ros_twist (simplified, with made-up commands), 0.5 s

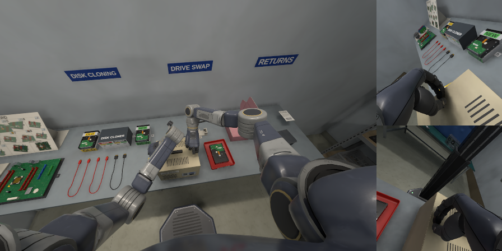R 451 -114 997, 0 0 -100, -98 17 0, 13, tips 15 33 124, 24 62 125, 7 61 125, -10 40 60, -21 40 54. L 456 104 996, 0 0 -100, -12 -99 0, 13, tips 15 -33 124, 23 -61 125, 6 -62 125, -10 -40 61, -21 -40 55. Base. Head -10 52. Camera 109 -13 1679, 60 -11 -79, -17 -98 0

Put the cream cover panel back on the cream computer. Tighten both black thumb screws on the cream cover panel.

right_twist: {linear: {x: -0.002, y: -0.001, z: -0.004}, angular: {x: -0.01, y: -0.01, z: -1.09}}
right_gripper: {position: 0.000}
right_thumb: {thumb_x: 0.000, thumb_y: 0.003, thumb_z: -0.001}
right_index: {index_x: 0.000, index_y: -0.002, index_z: -0.001}
right_middle: {middle_x: 0.000, middle_y: 0.000, middle_z: 0.000}
right_ring: {ring_x: 0.000, ring_y: 0.003, ring_z: -0.004}
right_little: {little_x: -0.001, little_y: 0.002, little_z: -0.004}
left_twist: {linear: {x: -0.001, y: 0.002, z: -0.004}, angular: {x: 0.00, y: 0.00, z: -1.09}}
left_gripper: {position: 0.000}
left_thumb: {thumb_x: 0.001, thumb_y: -0.006, thumb_z: -0.001}
left_index: {index_x: 0.000, index_y: 0.004, index_z: -0.001}
left_middle: {middle_x: 0.000, middle_y: 0.000, middle_z: 0.000}
left_ring: {ring_x: 0.000, ring_y: -0.002, ring_z: -0.008}
left_little: {little_x: -0.002, little_y: -0.001, little_z: -0.005}
cmd_vel: {linear: {x: 0.000, y: 0.000}, angular: {z: 0.000}}
head: {pan: 0.00, tilt: 0.00}
